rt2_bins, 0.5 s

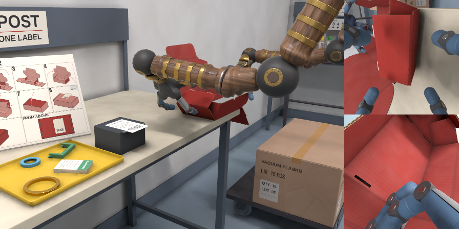R 655 -171 904, 2 84 -54, 100 -2 0, 195, tips 0 -127 170, -25 0 111, -5 106 176, 17 0 147. L 660 135 953, -3 -83 -56, -70 42 -59, 124, tips 0 71 179, 72 0 179, 0 -72 179, -72 0 179. Base. Camera -36 1197 1264, 56 -78 -29, -81 -59 0

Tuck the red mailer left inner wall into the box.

0 128 128 128 128 128 128 0 128 128 128 128 128 128 128 128 128 128 128 128 128 128 128 128 128 128 156 128 104 129 112 128 128 128 144 128 145 128 128 128 128 128
